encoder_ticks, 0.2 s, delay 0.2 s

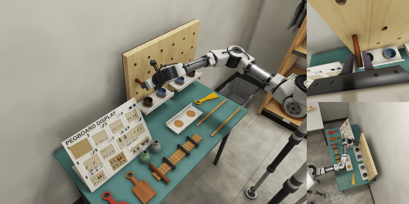R joints 26 99 -92 85 56 -79 -100, 944 117 1047, 68 -20 -71, -29 -96 0, 27. Torso joints 665. Base. Camera 481 894 1801, 34 -63 -70, -88 -48 1
2347,3180,1006,3012,2680,1151,908,27,665,0,0,2048

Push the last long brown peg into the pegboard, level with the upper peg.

2366,3203,1032,3108,2693,1088,959,27,665,0,0,2048
